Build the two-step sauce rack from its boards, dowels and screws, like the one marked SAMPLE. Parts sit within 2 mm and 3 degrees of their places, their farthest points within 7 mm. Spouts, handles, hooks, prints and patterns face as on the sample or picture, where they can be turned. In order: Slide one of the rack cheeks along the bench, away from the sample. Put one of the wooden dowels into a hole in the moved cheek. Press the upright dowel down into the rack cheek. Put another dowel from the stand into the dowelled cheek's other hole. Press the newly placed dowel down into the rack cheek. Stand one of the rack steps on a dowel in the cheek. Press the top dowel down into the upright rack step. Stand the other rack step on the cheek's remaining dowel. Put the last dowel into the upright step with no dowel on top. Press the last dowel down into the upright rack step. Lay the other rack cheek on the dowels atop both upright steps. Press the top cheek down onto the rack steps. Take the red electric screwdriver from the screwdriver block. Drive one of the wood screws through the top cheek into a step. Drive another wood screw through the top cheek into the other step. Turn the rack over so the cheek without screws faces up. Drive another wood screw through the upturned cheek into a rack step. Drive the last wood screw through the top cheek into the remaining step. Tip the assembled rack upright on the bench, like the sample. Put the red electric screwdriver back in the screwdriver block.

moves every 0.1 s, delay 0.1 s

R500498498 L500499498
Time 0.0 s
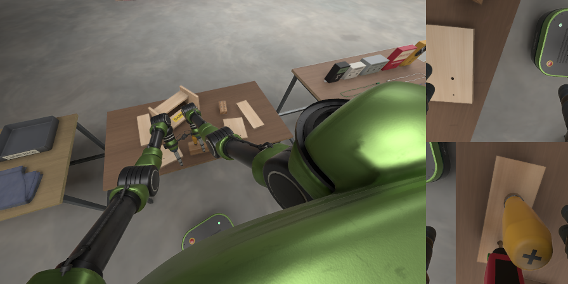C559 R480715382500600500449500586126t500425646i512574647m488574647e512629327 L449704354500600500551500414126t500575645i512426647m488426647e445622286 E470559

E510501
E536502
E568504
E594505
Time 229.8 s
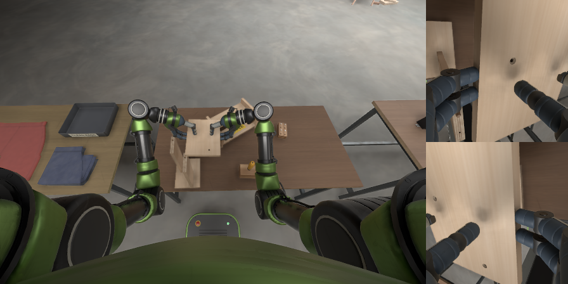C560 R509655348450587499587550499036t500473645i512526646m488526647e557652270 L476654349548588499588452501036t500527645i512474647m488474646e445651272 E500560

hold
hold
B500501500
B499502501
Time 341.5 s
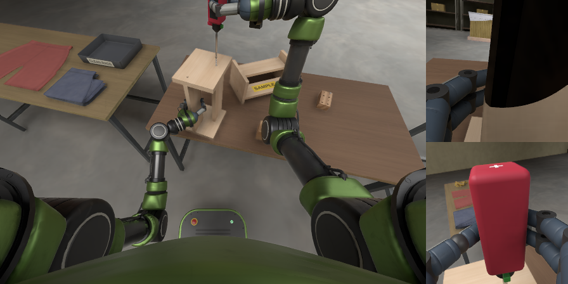C560 R507544383421514559560499580035t500478642i512530648m488530648e560612324 L485633383535500594594498465012t500519644i512491645m488490646e448655253 E500560

R500508499
R500507500499500499500
R500506500
R500505500
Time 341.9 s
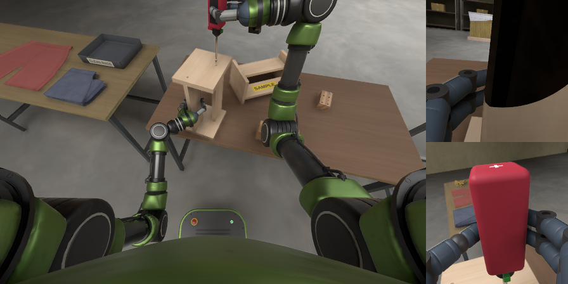C560 R507547384421515559560499580035t500478642i512530648m488530648e560614323 L485633383535500594594498465012t500519644i512491645m488490646e448655253 E500560

R500507500
R500508501
R500509502498500499500
R500510503
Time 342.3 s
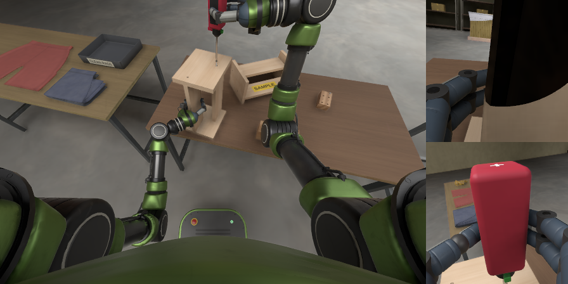C560 R507547384420514559559499581034t500478641i512530648m488530648e560614323 L485633383535500594594498465012t500519644i512491645m488490646e448655254 E500560

Rt500530487i500466487m500465487
R500511502
hold
R500511502
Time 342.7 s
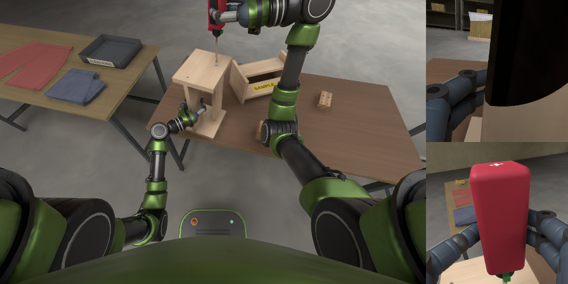C560 R507548384420515559559499581035t500478642i512530648m488530648e560614324 L485633383535500594594498465012t500519644i512491645m488490646e448655254 E500560

R500511502
R500511502
R500511502
R500511502
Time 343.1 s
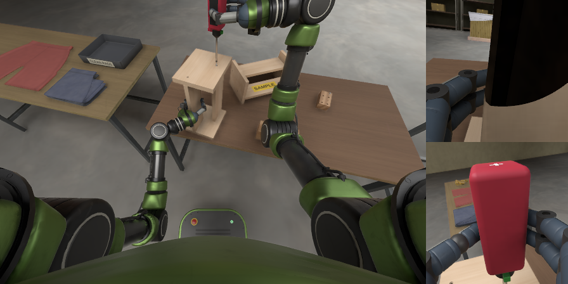C560 R507548384420515558559499581035t500478642i512530648m488530648e560614323 L485633383535500594594498465012t500519644i512491645m488490646e448655254 E500560

R500511502
R500511502
hold
hold
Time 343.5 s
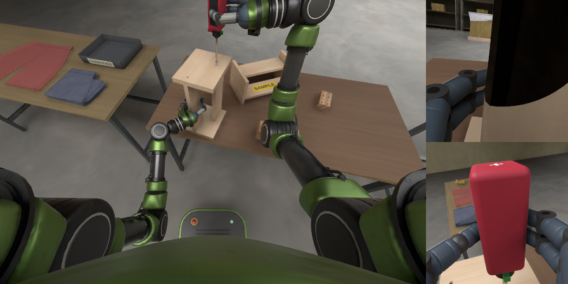C560 R507548385420515558559499581035t500478642i512530648m488530648e560614323 L485633383535500594594498465012t500519644i512491645m488490646e448655254 E500560

hold
hold
hold
hold
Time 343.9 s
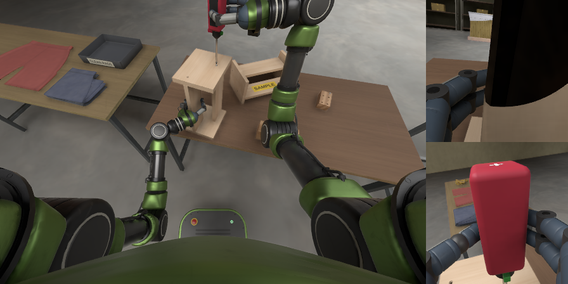C560 R507549385420515558559499581035t500478642i512530648m488530648e560615323 L485633383535500594594498465012t500519644i512491645m488490646e448655254 E500560

hold
hold
hold
R500508501
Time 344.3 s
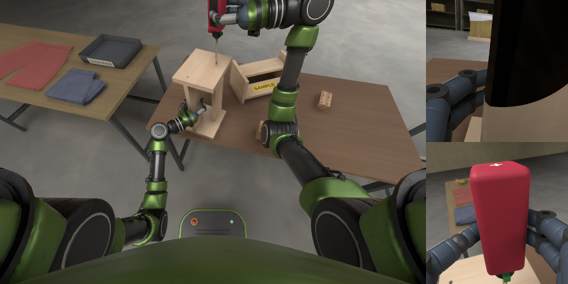C560 R507549385420515558559499581035t500478642i512530648m488530648e560615323 L485633383535500594594498465012t500519644i512491645m488490646e448655254 E500560

R500508501
R500509501
hold
hold
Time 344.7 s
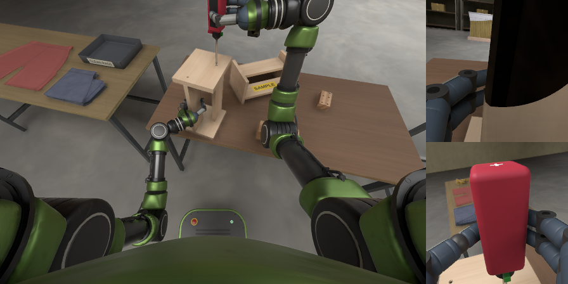C560 R506549384420515558559499581035t500478642i512530648m488530648e560615323 L485633383535500594594498465012t500519644i512491645m488490646e448655254 E500560

R500509502498501499500
hold
R500510502
hold
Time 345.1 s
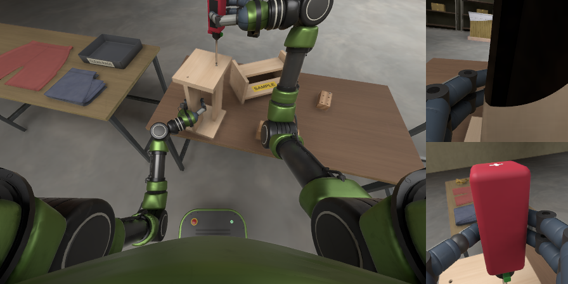C560 R506550385420515558558499581035t500478642i512530648m488530648e560615323 L485633383535500594594498465012t500519644i512491645m488490646e448655254 E500560

R501510501
R501510501
hold
R500511502
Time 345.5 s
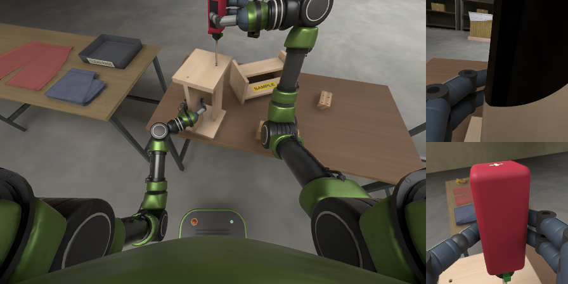C560 R507550385420515558558499581035t500478642i512530648m488530648e561615323 L485633383535500594594498465012t500519644i512491645m488490646e448655254 E500560

hold
R500511502
R500511502
R500511502
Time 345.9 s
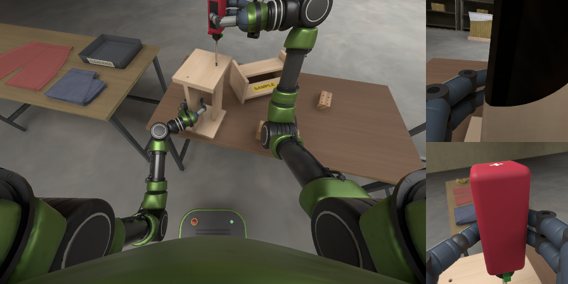C560 R507550385420515558558499581035t500478642i512530648m488530648e560615323 L485633383535500594594498465012t500519644i512491645m488490646e448655254 E500560

R500511502
R500512502
hold
hold
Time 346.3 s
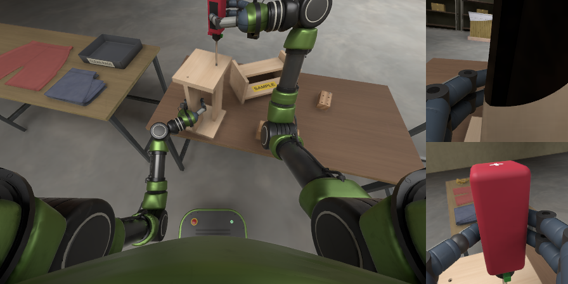C560 R506551385420515558558499581035t500478642i512530648m488530648e560616322 L485633383535500594594498465012t500519644i512491645m488490646e448655254 E500560

R501512502
hold
R500512502497502499500
R500513503
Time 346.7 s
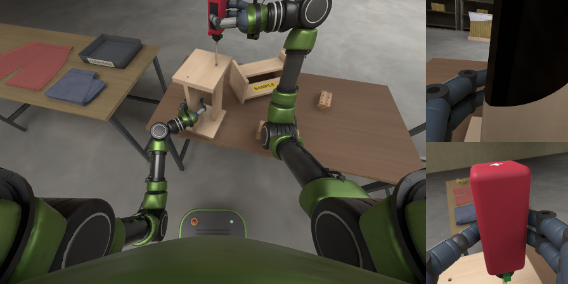C560 R507551385420515558558499581035t500478642i512530648m488530648e561616322 L485633383535500594594498465012t500519644i512491645m488490646e448655254 E500560

hold
hold
R500513502
R500513502
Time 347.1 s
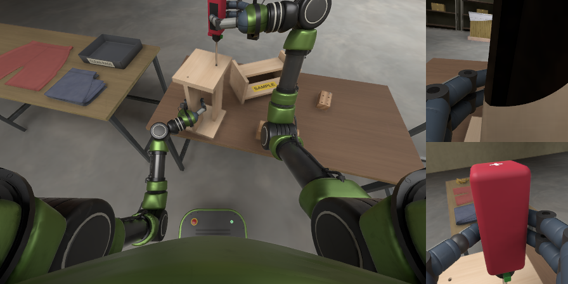C560 R507551385420515558558499581035t500478642i512530648m488530648e560616322 L485633384535500594594498465012t500519644i512491645m488490646e448655254 E500560

R500513502
hold
R500514503
hold
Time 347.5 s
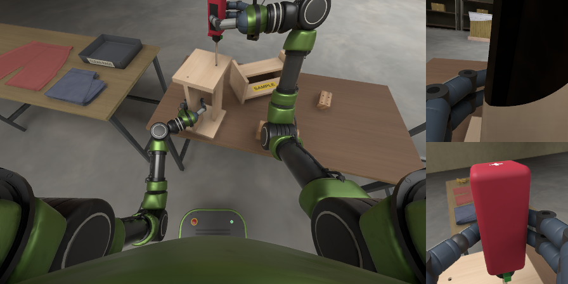C560 R506552385420515558558499581035t500478642i512530648m488530648e560616322 L485633384535500594594498465012t500519644i512491645m488490646e448655254 E500560

R501514503
Li500525486m500528483
R501514503
R500515503
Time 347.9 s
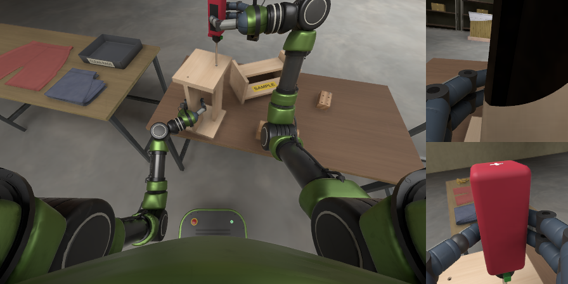C560 R507552385420515558558499581035t500478642i512530648m488530648e561617322 L485633384535500594594498465012t500519644i512491645m488490645e448655254 E500560

hold
hold
R500515503
hold
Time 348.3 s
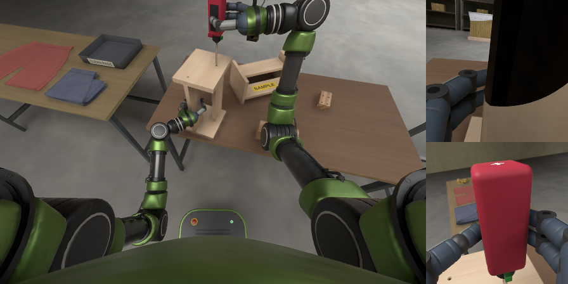C560 R506552385419515557558499582034t500479641i512530648m488530648e561617322 L486633384535500594594498465012t500519644i512491645m488490645e448655255 E500560

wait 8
R500512502
R500509501498502499500
R501502500
R503494499500503500500
R511486501500506500500
R520480502501509500500
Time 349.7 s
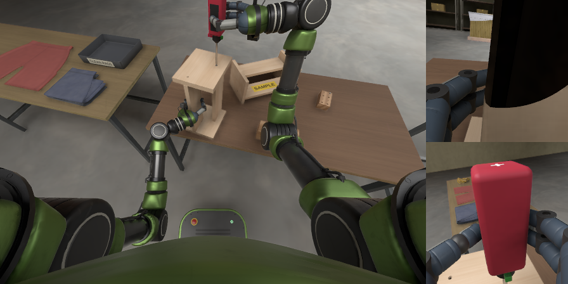C560 R507551384420516557558499581035t500478642i512530648m488530648e561616322 L486633383535500594594498465011t500519644i512491645m488490645e448655254 E500560

R535479505501513500500
R549484508500516500500t500533484i500469488m500468487
R560490512499520500500
R567496514499522499500
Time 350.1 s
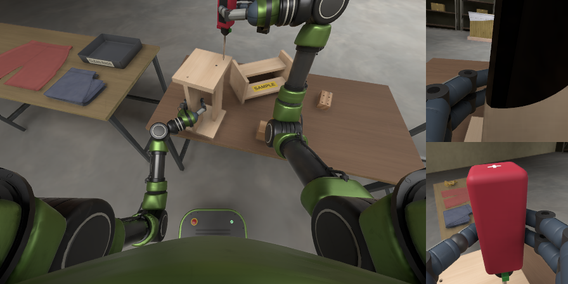C560 R521546387430516570571499571035t500477643i512529647m488529648e568614322 L485633383535500594594498465011t500519644i512491645m488490645e448655253 E500560

R569501514499523499500
R570506514499523499500
R569510514500523499500
R569515514500523499500
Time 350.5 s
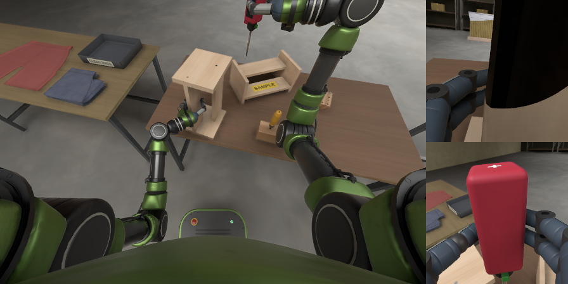C560 R543547392450517585586499551035t500477643i512529647m488529648e577616319 L485633383535500594594498465011t500519644i512491645m488490645e448655253 E500560

R568520513500523499500
R566525512500523499500
R565529512500522499500
R563533511500521499500
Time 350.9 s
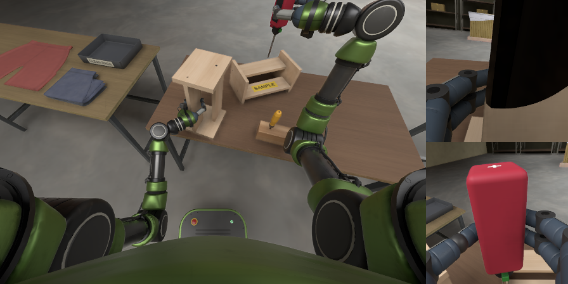C560 R564554397472518594596498529035t500477643i512529647m488529648e584621313 L485633383535500594594498465011t500519644i512491645m488490645e448655253 E500560

R562535511500520499500
R561537511500519499500
R560538511500518499500
R559540512500518499500
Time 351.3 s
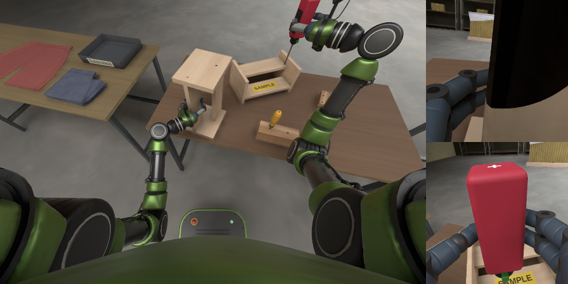C560 R582564401490518598599498511035t500477643i512529647m488529648e587628305 L485633383535500594594498465011t500519644i512491645m488490645e448655253 E500560

R559540512500518499500
R559539512501517499500
R560539513501516500500
R560538513501516500500
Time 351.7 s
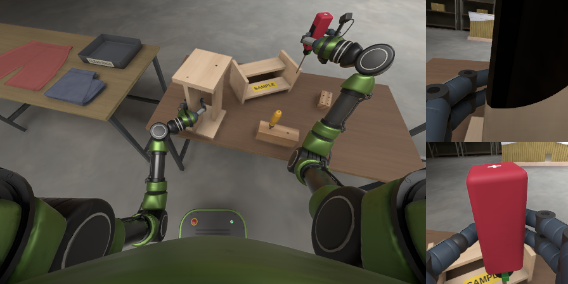C560 R601577405508517598600497492035t500477643i512529647m488529648e588633299 L485633383535500594594498465011t500519644i512491645m488490645e448655253 E500560

R561537514501516500500
R561535515501515499500
R562534515501515499500
R562532516501515500500
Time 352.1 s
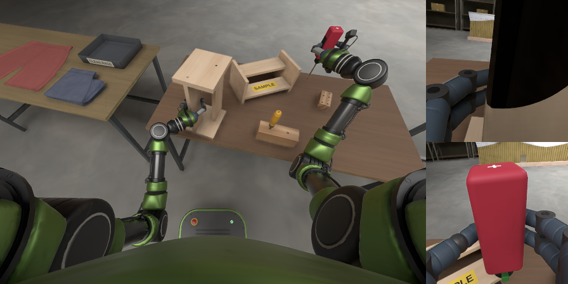C560 R621589410524516596597497476035t500476643i512529647m488529648e590634296 L485633383535500594594498465011t500519644i512491645m488490645e448655253 E500560

R563531517501515500500
R563529518501514500500
R564528518501514500500
R564526519501513500500t500533483i500470489m500469488
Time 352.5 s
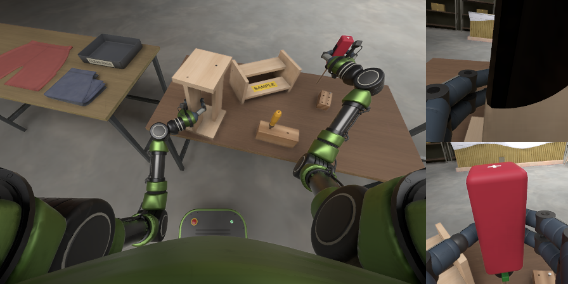C560 R642599416538516591592498461035t500476643i512529647m488529648e594631296 L485633383535500594594498465011t500519644i512491645m488490645e448655253 E500560

R564525519501513500500
R564524519501513500500
R560522518501512500500
R553519516501511500500
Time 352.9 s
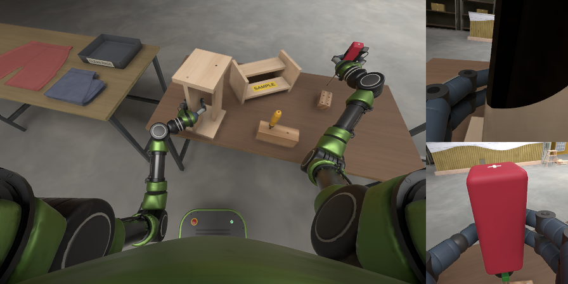C560 R662608422551515585586498449035t500477643i512529647m488529648e600624300 L485633383535500594594498465011t500519644i512491645m488490645e448655253 E500560

R541513512500509500500
R528508508500506500500
R515502505
hold
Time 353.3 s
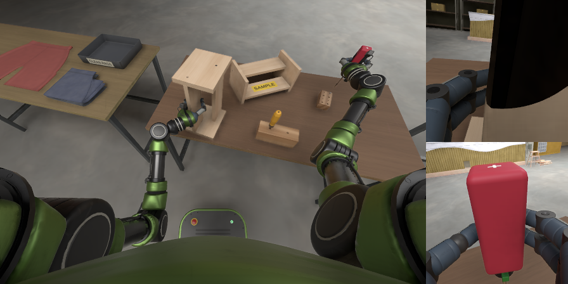C560 R676614426558515580581498441035t500477643i512529647m488529648e605618304 L485633383535500594594498465011t500519644i512491645m488490645e448655253 E500560

R501498500500501500500
hold
hold
hold
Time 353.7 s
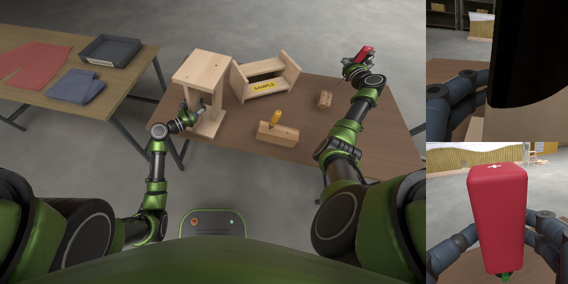C560 R677614426559515579580498440035t500477643i512529647m488529648e605617304 L485633383535500594594498465011t500519644i512491645m488490645e448655253 E500560

hold
R498497499t500534482
R497496500
hold
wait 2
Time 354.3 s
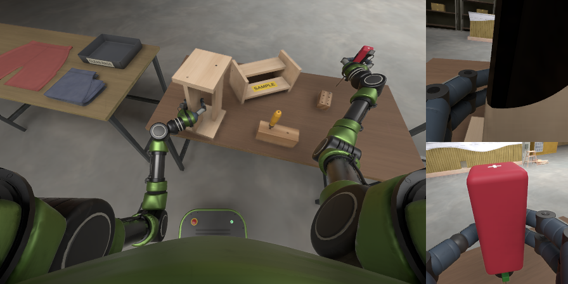C560 R677613427559515579580498440035t500477643i512529647m488529648e605617304 L485633383535500594594498465011t500519644i512491645m488490645e448655253 E500560

hold
R498502499
R498507499
R498515499
R499519499
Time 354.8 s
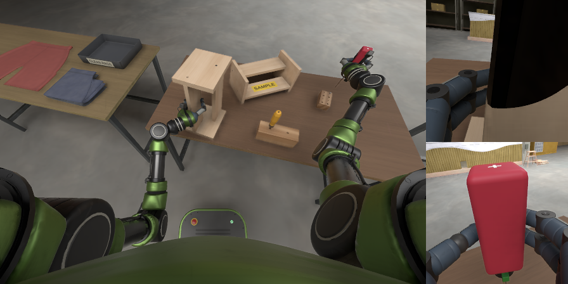C560 R676616427559515579580498440035t500477643i512529647m488529648e605618304 L485633383535500594594498465011t500519644i512491645m488490645e448655253 E500560

R499520499
R499517498500500501500
R499510498
R499504498
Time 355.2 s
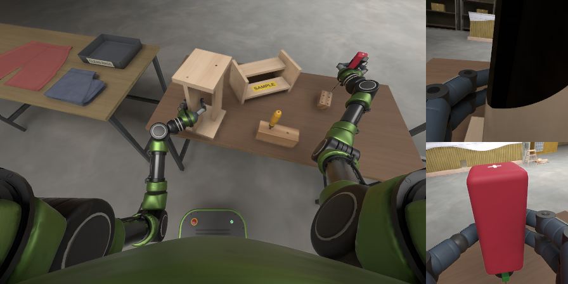C560 R676622427559515579580499441035t500477643i512529647m488529648e604618304 L485633383535500594594498465011t500519644i512491645m488490645e448655253 E500560

hold
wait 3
R498498499
R499499499
R499500499500499499500
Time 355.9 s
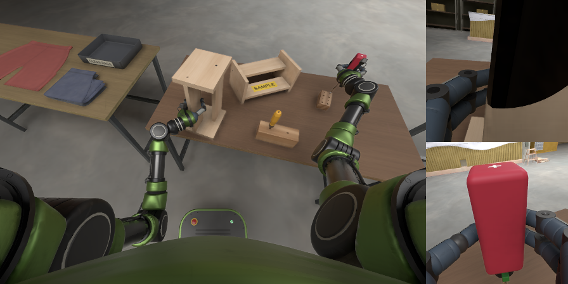C560 R677622427559515579580499440035t500477643i512529647m488529648e604618304 L485633383535500594594498465011t500519644i512491645m488490645e448655253 E500560

R499501499
R499502499
R499503499500500500500
R499504499t500534481i500470490m500469489
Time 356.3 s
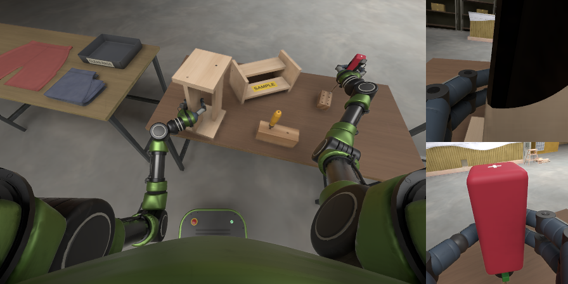C560 R677624427558515580581499441035t500477643i512529647m488529648e605618304 L485633383535500594594498465011t500519644i512491645m488490645e448655253 E500560

R498505499499500501500
R498506498
R498508498
R498510498
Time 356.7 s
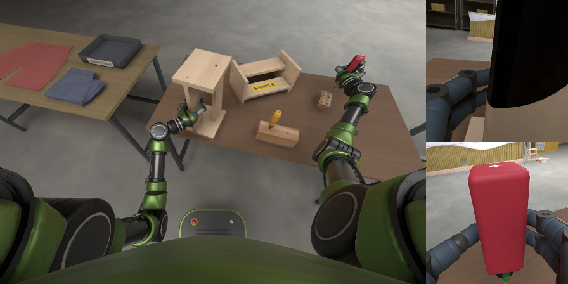C560 R677624427558515580581499441035t500478642i512529648m488529648e605618304 L485633383535500594594498465011t500519644i512491645m488490645e448655253 E500560

R499511499498500501500
R499512499
hold
hold
